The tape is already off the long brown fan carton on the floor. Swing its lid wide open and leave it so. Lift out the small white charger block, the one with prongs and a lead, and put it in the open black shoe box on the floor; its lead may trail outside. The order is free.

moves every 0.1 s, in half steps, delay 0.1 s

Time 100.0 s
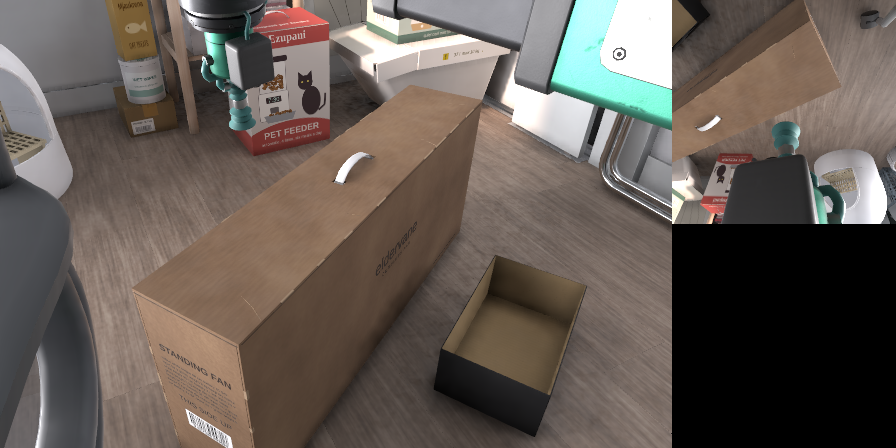C536 R477551367501599511422508438040e495505345

hold
R504502507500510502500
R511506521499526504500
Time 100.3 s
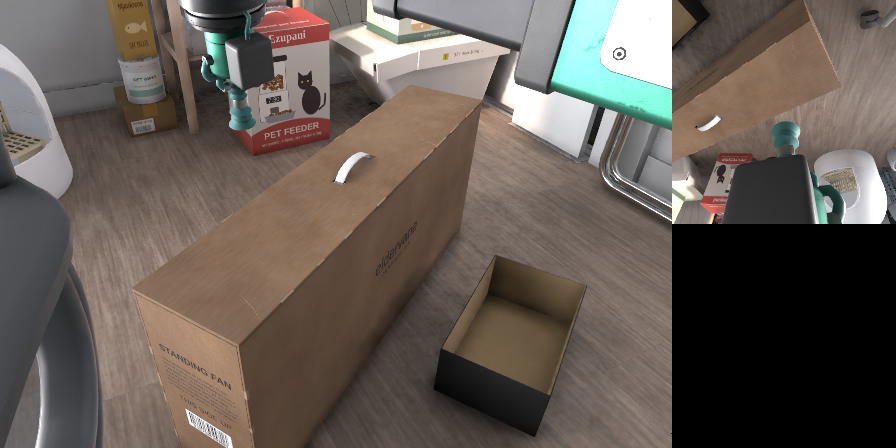C536 R477551368501599511420507440040e495505346

R520512534499536504500
R525514541499540504500
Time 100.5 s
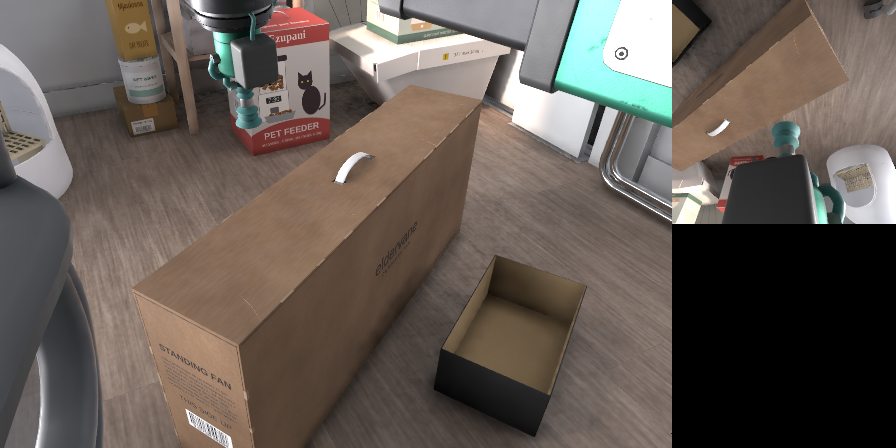C536 R480553373501599510411505454040e497506349

R528514546499540504500
R527516548499540504500
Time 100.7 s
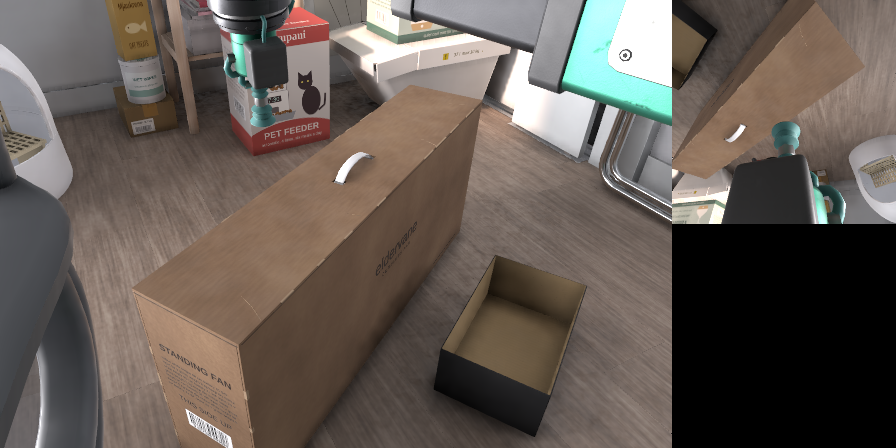C536 R483555378501600510405504468040e499507353

R527516548499540504500
R528516546499540504500
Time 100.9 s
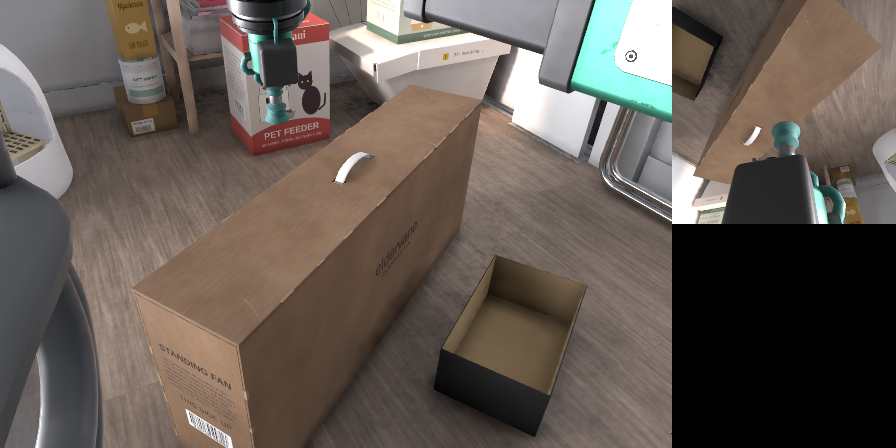C536 R486556383501600509402502482040e501509358

R528518546499538504500
R527518548500538502500
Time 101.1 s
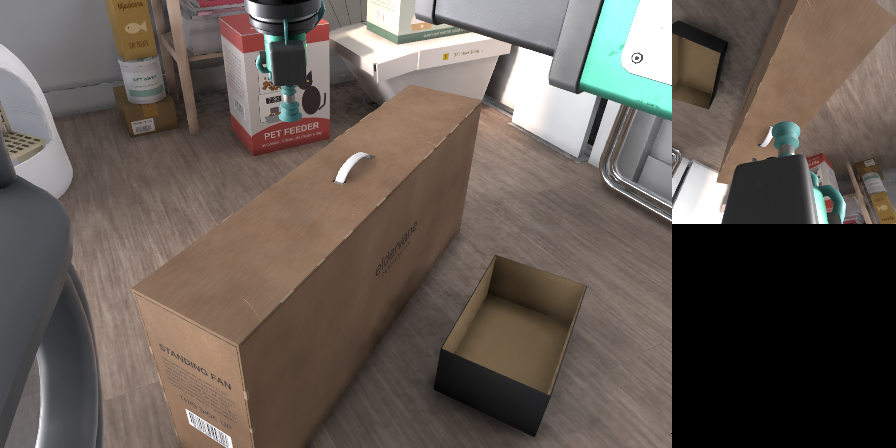C536 R488558387500600509400501493040e504510363

R525516547500540502500
R526518546499540504500
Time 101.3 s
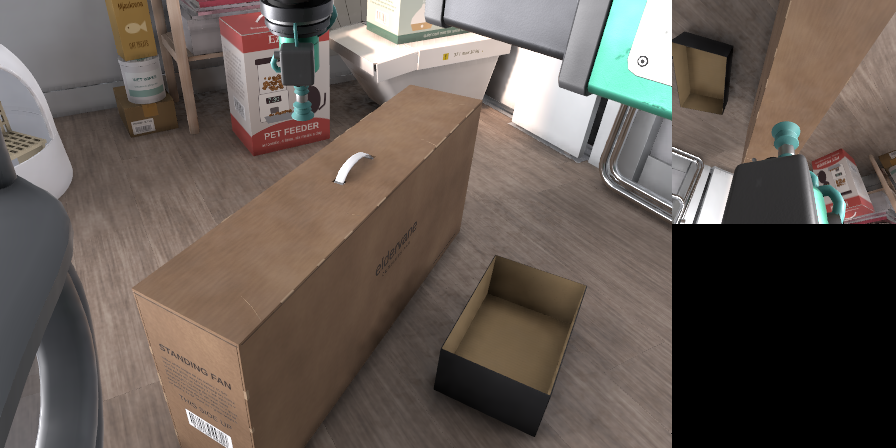C536 R491560392501600508400500508040e506512368

R526520546499540504500
R528520546500538502500
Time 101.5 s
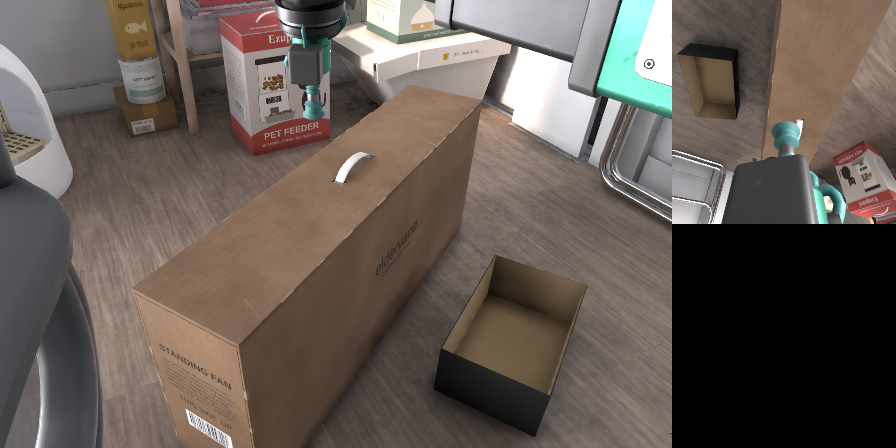C536 R494562397500600508403499523040e508514373

R528518546500538502500
R528518546499540504500
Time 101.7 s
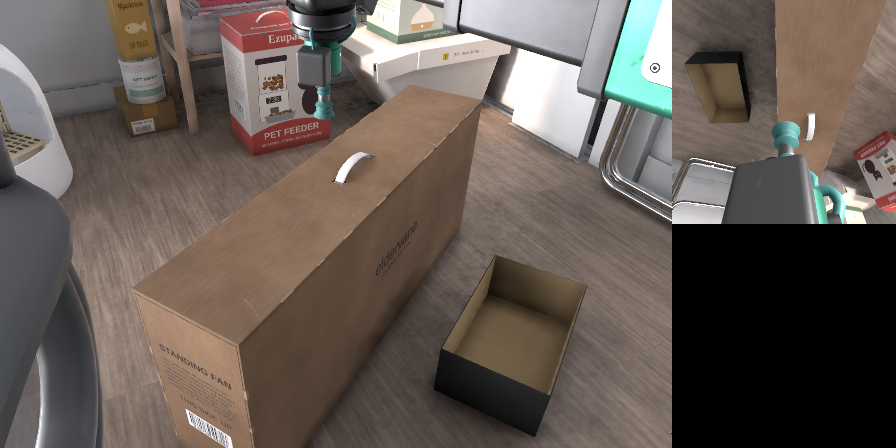C536 R498565403501600507409498540040e510515377

R526520544499540504500
R524522543500538502500
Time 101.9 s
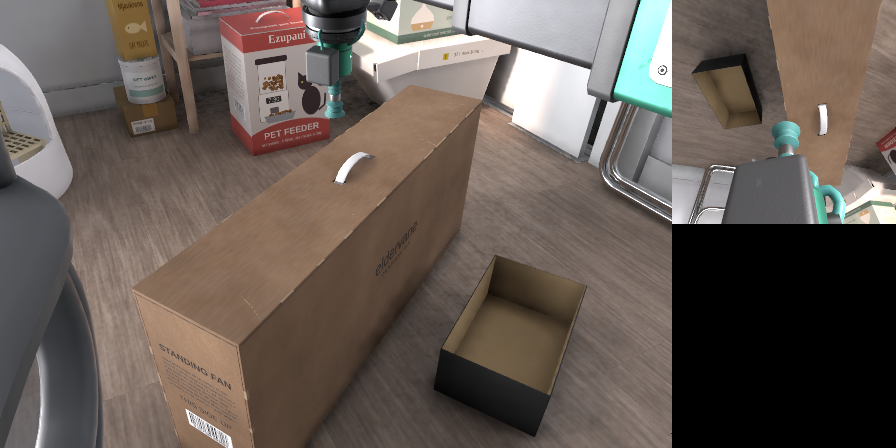C536 R500567408500600506416497553040e513517382

R526524546500538502500
R526524546500540502500
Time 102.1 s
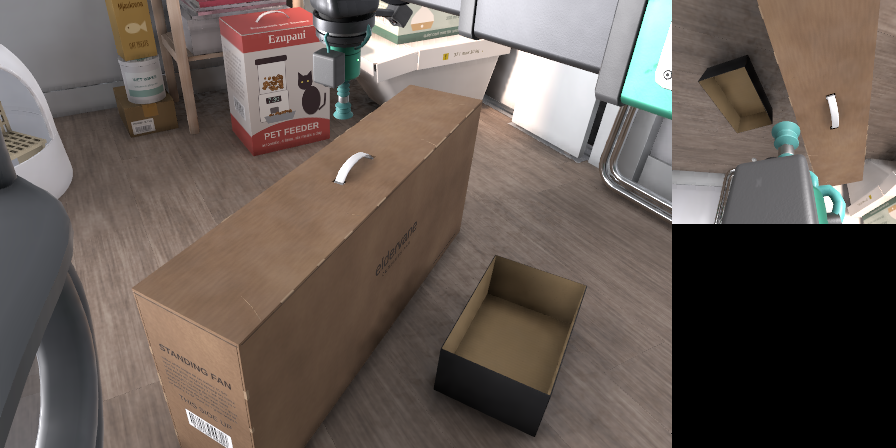C536 R503569412500600506422496562040e515519387

R526522544498540501500
R526524544498540501500
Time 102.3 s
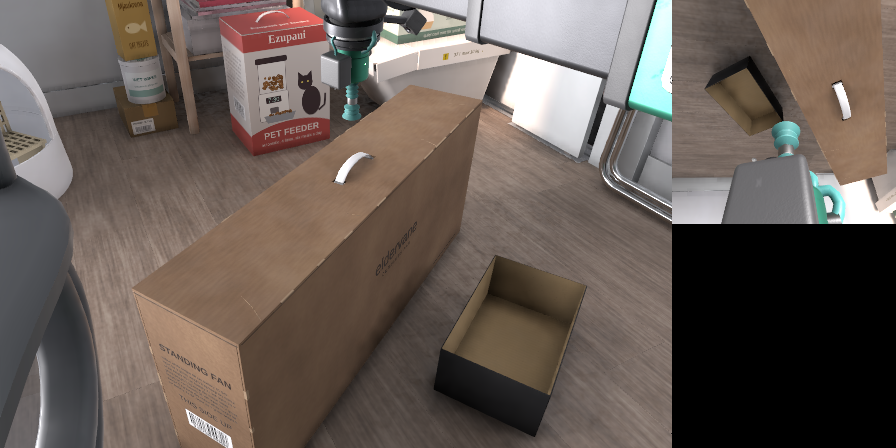C536 R506571416501600505432496574040e517522392

R524526543500538502500
R524526543500538502500
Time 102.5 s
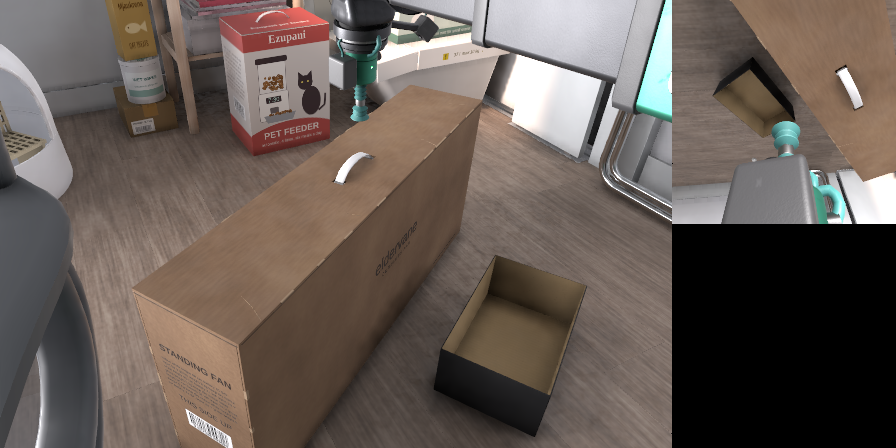C536 R508574421501600505444496583040e519524396

R524526543500540502500
R525528541500538502500
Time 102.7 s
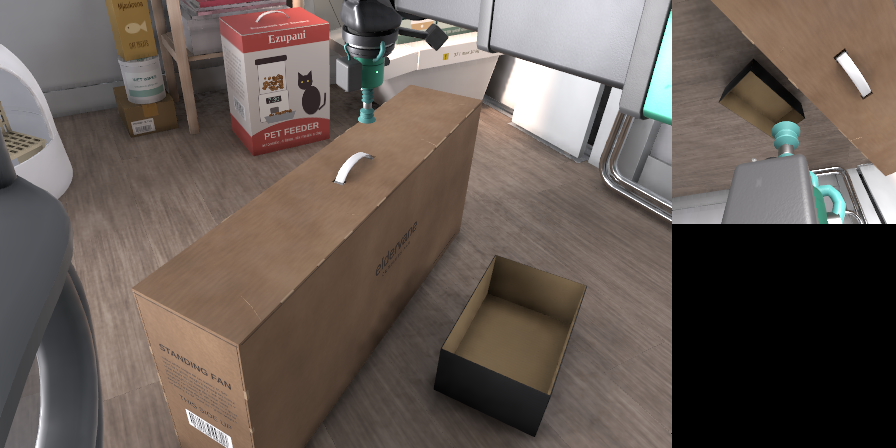C536 R511578427500600504460496592040e521527401

R523530539500538502500
R523532541498540501500
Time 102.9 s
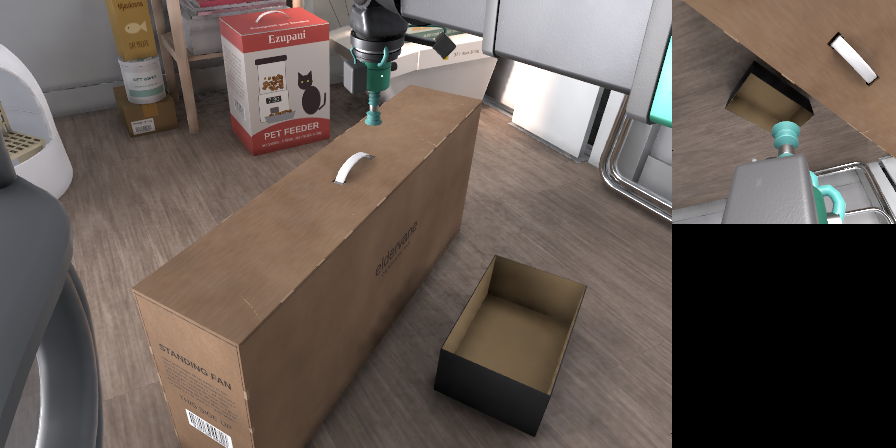C536 R513580430500600504470496595040e523530405

R523532541498540501500
R521534538500538502500
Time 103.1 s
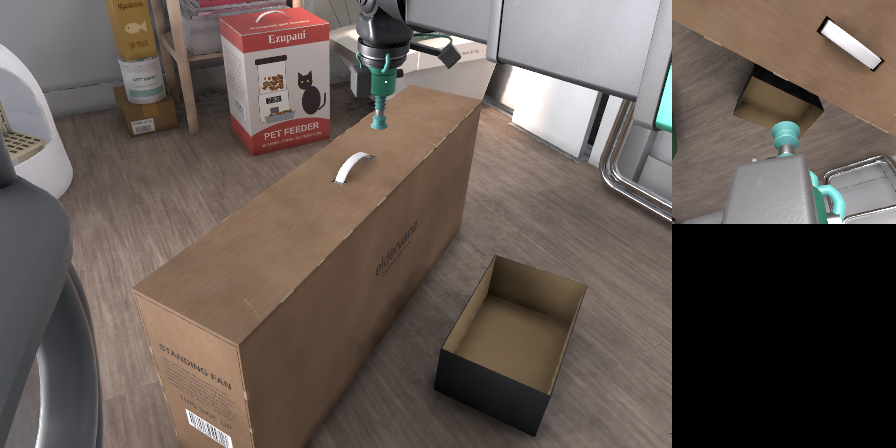C536 R516584434500600503485497599040e525533410

R522538536500540500500
R522540534498540500500
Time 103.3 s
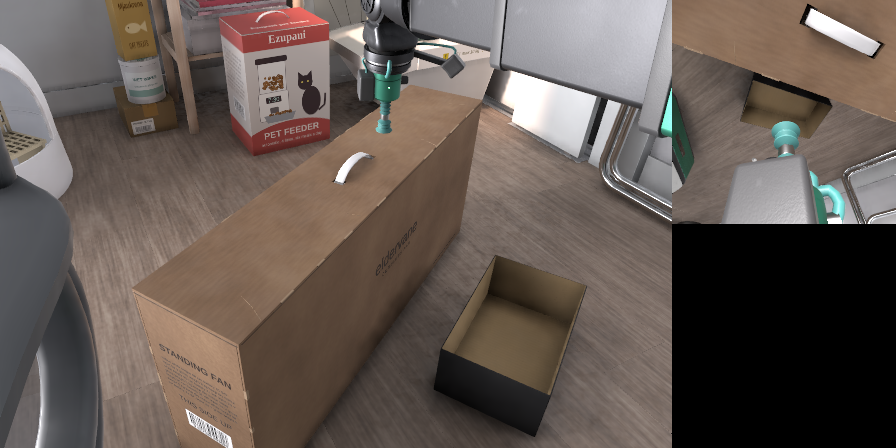C536 R518588438500600503500497600040e527536414

R519540533498540501500
R516542529500538502500
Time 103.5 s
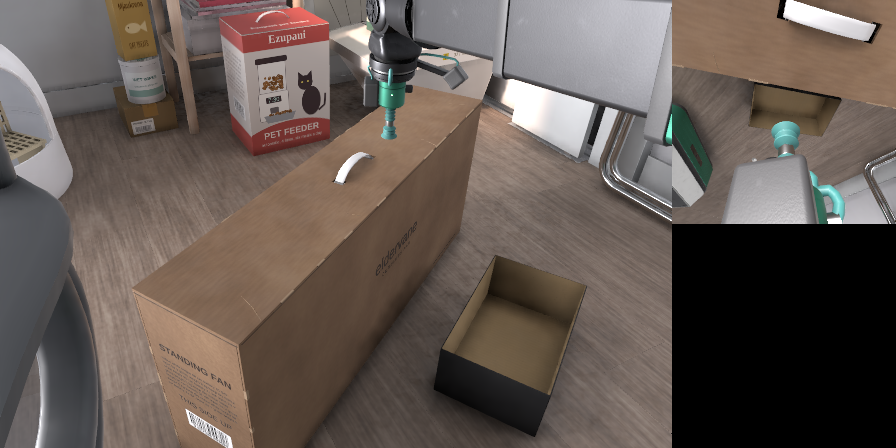C536 R520592442500600502515498599040e529540418

R516546527500538500500
R513550522500538500500
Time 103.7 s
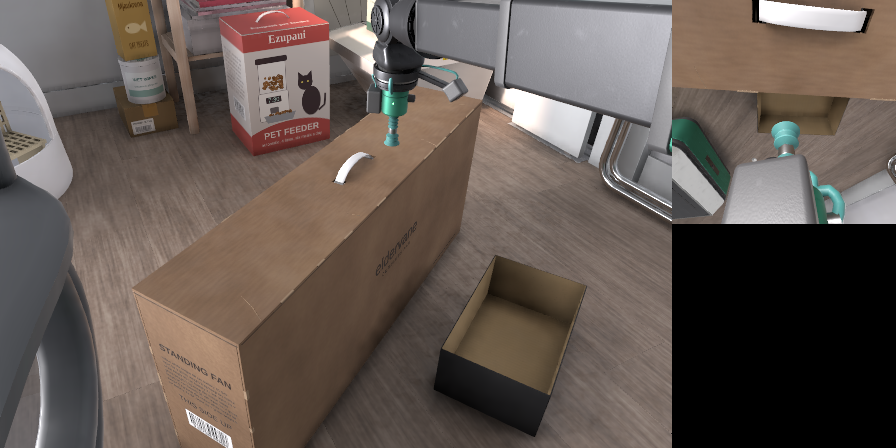C536 R522598445500600502529498596040e530545421

R510548517498538501500
R505542512498540501500
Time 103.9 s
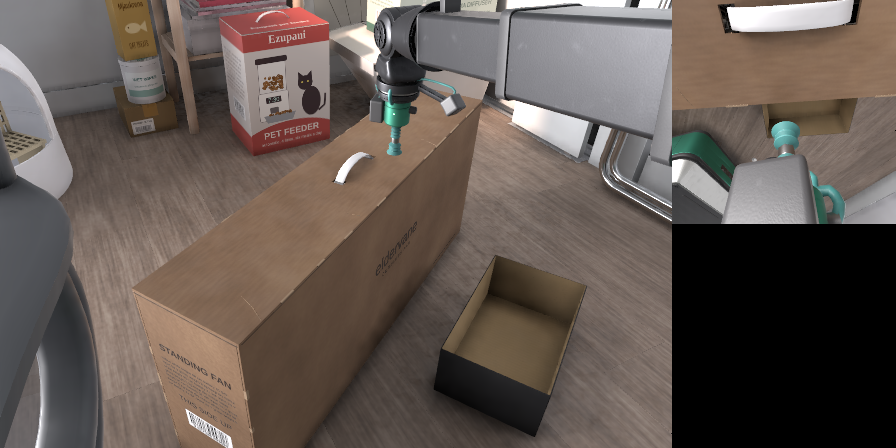C536 R523603447500600501543499590040e531549423

R502536507500540500500
R501528502500538500500
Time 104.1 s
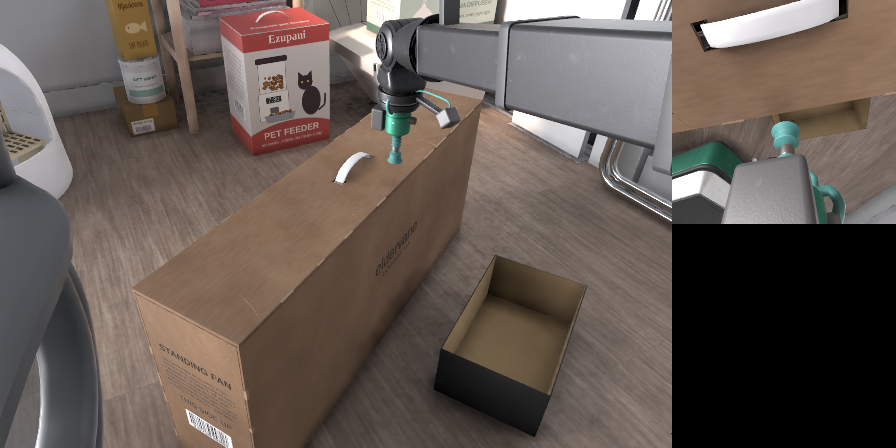C536 R523607448500600501556499583040e531553424

R502516500498528500500
R500506500
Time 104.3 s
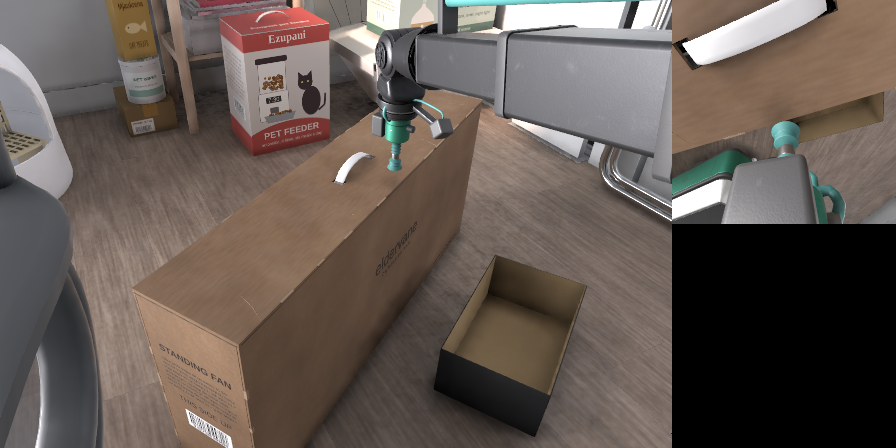C536 R524609448500600500565500576040e531555425

R500500500500502500500
hold
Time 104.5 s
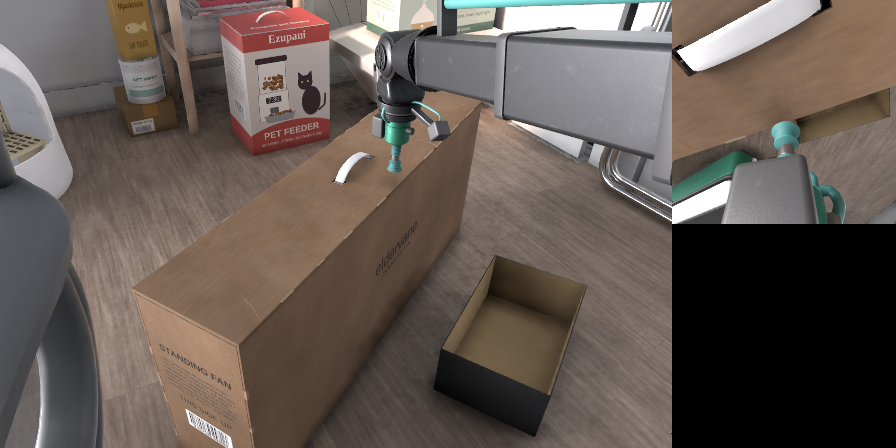C536 R524609448500600500566500575040e531555425

R500500500500500500460
R495510503
R488528507
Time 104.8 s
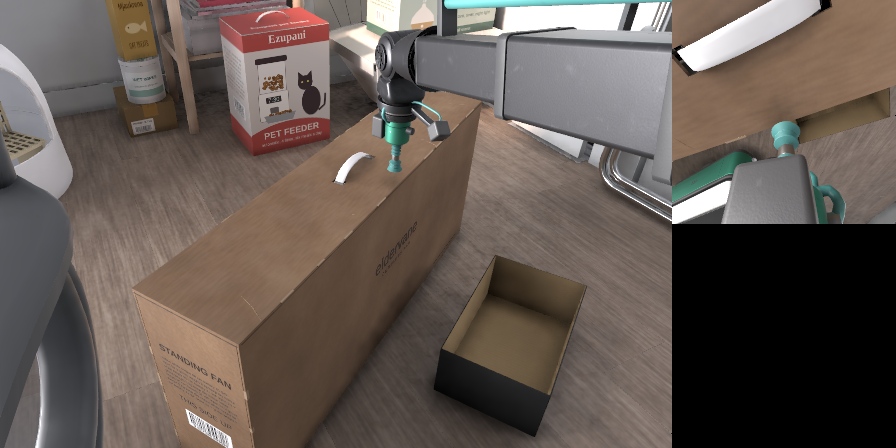C536 R523610448500600500566500575040e531556425

R487534509
R495530505
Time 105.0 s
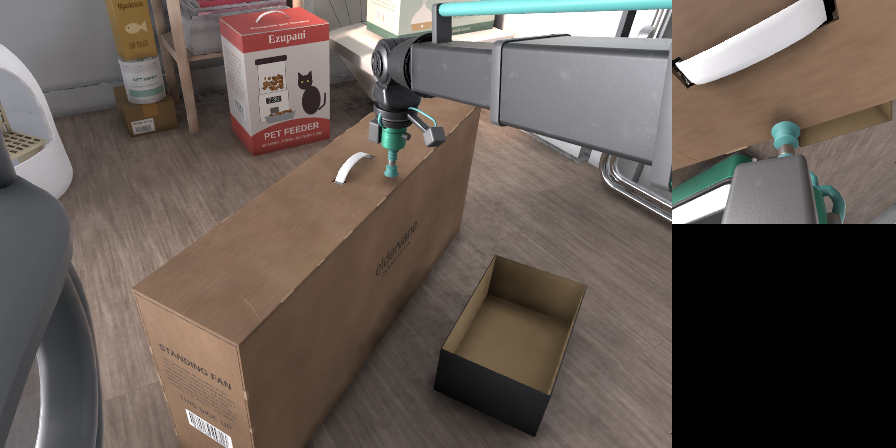C536 R522615449500600500566500575000e530559426

R500520500
hold
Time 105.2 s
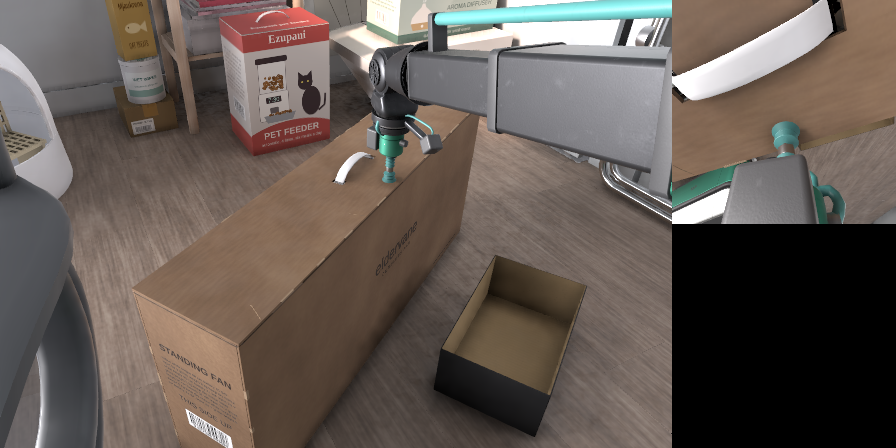C536 R522616449500600500566500575000e530561427

hold
R498484500494500492500
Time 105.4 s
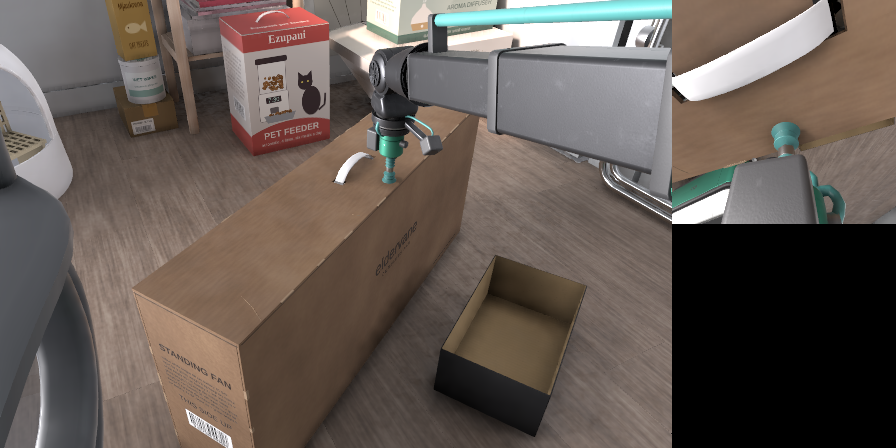C536 R522616449500600500566500575000e530561427

R496460501488500481500
R491438504484500473500
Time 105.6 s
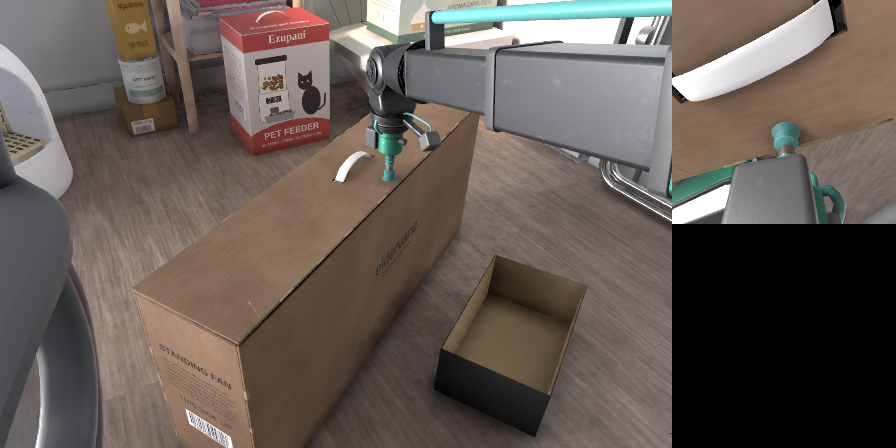C536 R522612449507600496566499575000e526558429

R485428509481500469500
R478424513480500466500
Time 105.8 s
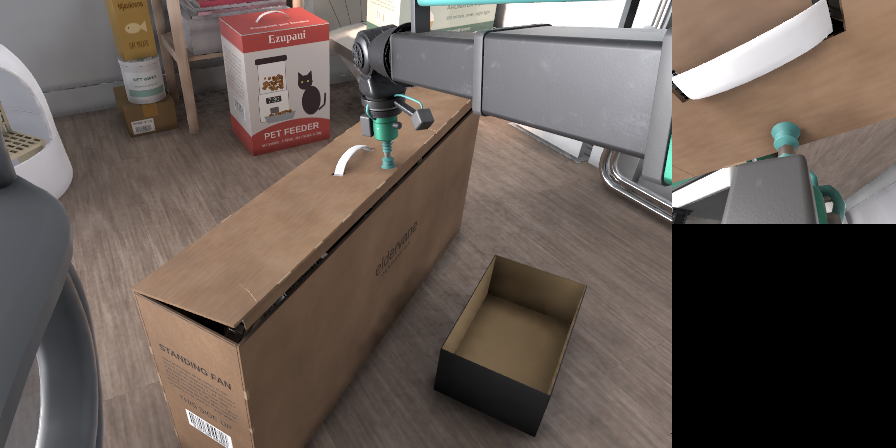C536 R520605450519598489566496575000e520553433

R471426516479500468500
R464428520479500468500
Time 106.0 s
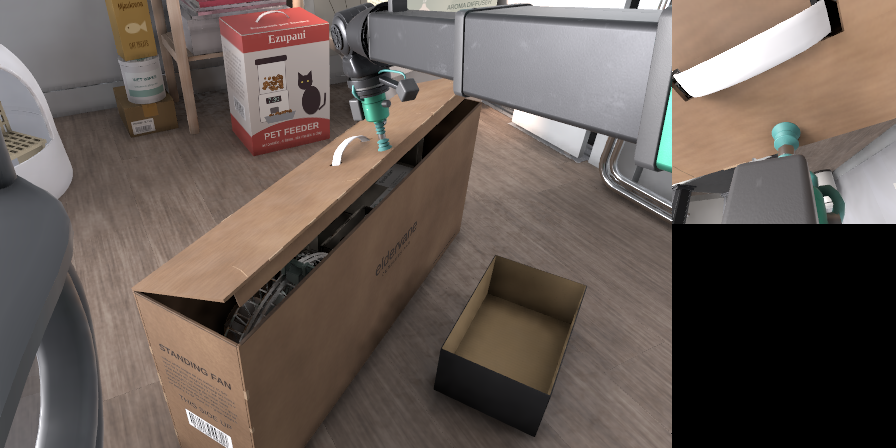C536 R517596452533592480565493576000e512548438

R461434523482500471530
R469452517495500495500
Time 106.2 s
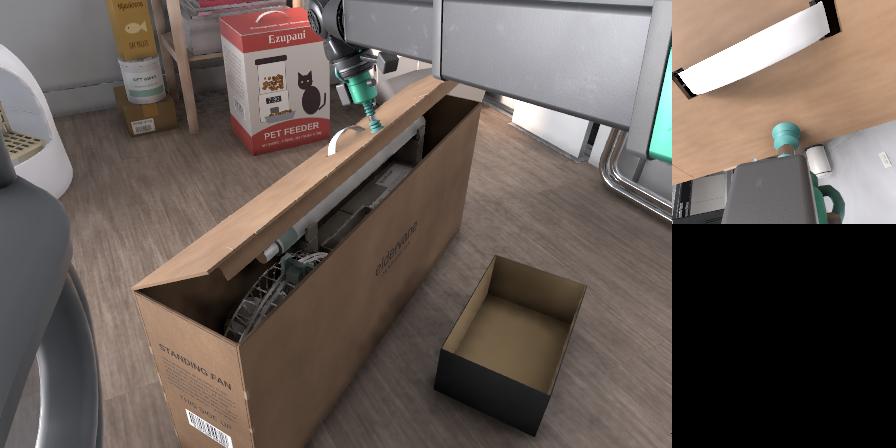C536 R512589455542587475564491576000e504544444

R484470508510500519500
R496474501519500531500
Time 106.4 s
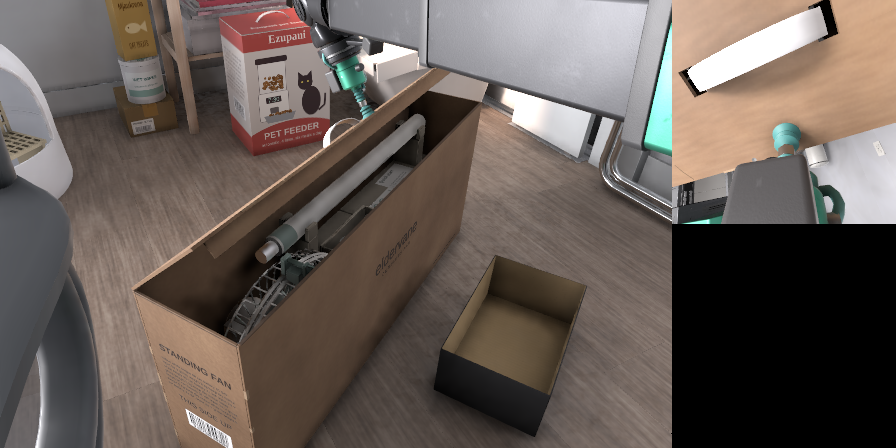C536 R511588456536591478565493576040e504540444

R502472499521502532500
R512472493521506532500
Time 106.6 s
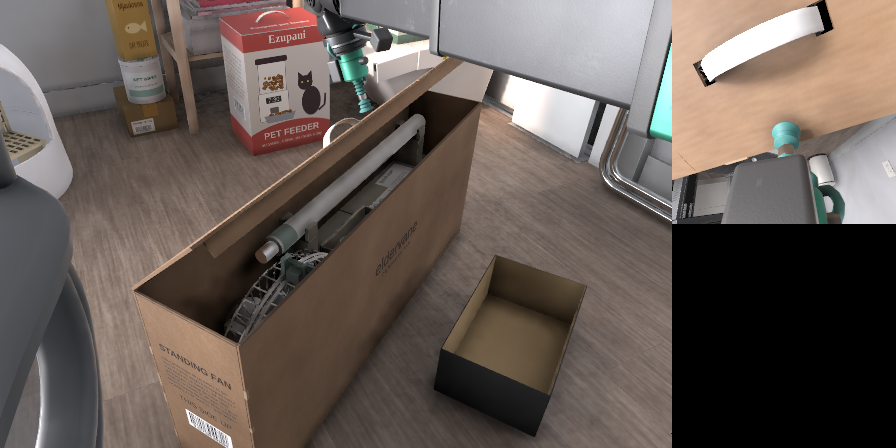C536 R512584455522597486567495574040e509535440

R519474488521510530500
R527480484521514530500
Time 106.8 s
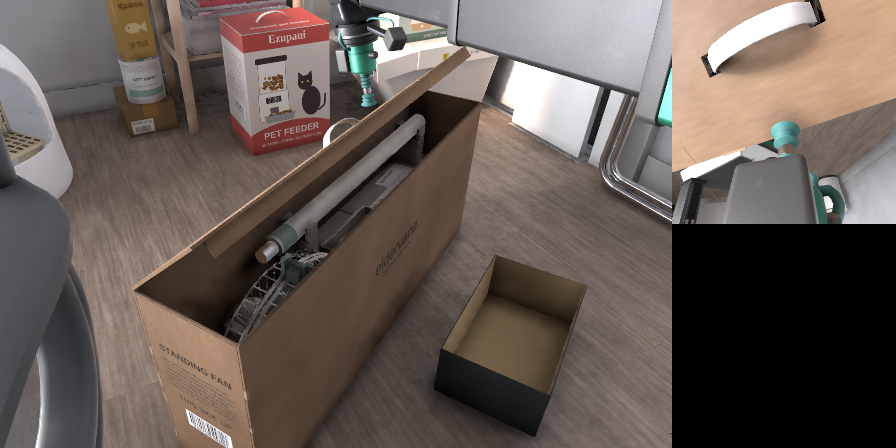C536 R514581454510599494570497571040e516532435

R531492483521516532500
R531504481519514531500
